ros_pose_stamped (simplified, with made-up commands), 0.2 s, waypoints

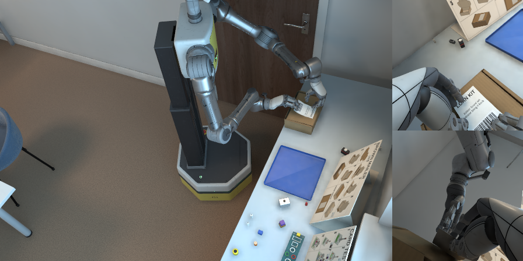R 547 -107 887, 88 -13 -46, 44 -16 88, 0, tips 17 42 134, 25 57 135, 6 55 135, -11 51 131. L 621 -109 907, -35 8 -93, -76 56 34, 30, tips 15 -28 134, 25 -74 136, 6 -74 135, -11 -75 132. Base. Camera 345 -1519 2587, -17 59 -79, 99 7 -15
right_pose: {position: {x: 0.5471, y: -0.1069, z: 0.8870}, orientation: {x: 0.673, y: 0.527, z: 0.356, w: 0.377}}
right_gripper: {position: 0.0000}
right_thumb: {thumb_x: 0.0172, thumb_y: 0.0423, thumb_z: 0.1338}
right_index: {index_x: 0.0247, index_y: 0.0569, index_z: 0.1352}
right_middle: {middle_x: 0.0065, middle_y: 0.0548, middle_z: 0.1351}
right_ring: {ring_x: -0.0110, ring_y: 0.0515, ring_z: 0.1314}
left_pose: {position: {x: 0.6207, y: -0.1087, z: 0.9074}, orientation: {x: 0.455, y: -0.871, z: -0.120, w: 0.141}}
left_gripper: {position: 0.0299}
left_thumb: {thumb_x: 0.0148, thumb_y: -0.0278, thumb_z: 0.1344}
left_index: {index_x: 0.0252, index_y: -0.0736, index_z: 0.1356}
left_middle: {middle_x: 0.0064, middle_y: -0.0742, middle_z: 0.1352}
left_ring: {ring_x: -0.0114, ring_y: -0.0746, ring_z: 0.1316}
base: {forward: 0.0000, left: 0.0000, turn_left: 0.000}

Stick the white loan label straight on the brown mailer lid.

right_pose: {position: {x: 0.5468, y: -0.1075, z: 0.8864}, orientation: {x: 0.673, y: 0.527, z: 0.356, w: 0.377}}
right_thumb: {thumb_x: 0.0162, thumb_y: 0.0473, thumb_z: 0.1329}
right_index: {index_x: 0.0245, index_y: 0.0544, index_z: 0.1340}
right_middle: {middle_x: 0.0063, middle_y: 0.0526, middle_z: 0.1341}
right_ring: {ring_x: -0.0110, ring_y: 0.0514, ring_z: 0.1314}
left_pose: {position: {x: 0.6088, y: -0.1330, z: 0.8715}, orientation: {x: 0.463, y: -0.861, z: -0.147, w: 0.151}}
left_gripper: {position: 0.0300}
left_thumb: {thumb_x: 0.0149, thumb_y: -0.0270, thumb_z: 0.1346}
left_index: {index_x: 0.0252, index_y: -0.0735, index_z: 0.1357}
left_middle: {middle_x: 0.0065, middle_y: -0.0743, middle_z: 0.1361}
left_ring: {ring_x: -0.0114, ring_y: -0.0752, ring_z: 0.1316}
base: {forward: 0.0001, left: 0.0004, turn_left: 0.000}
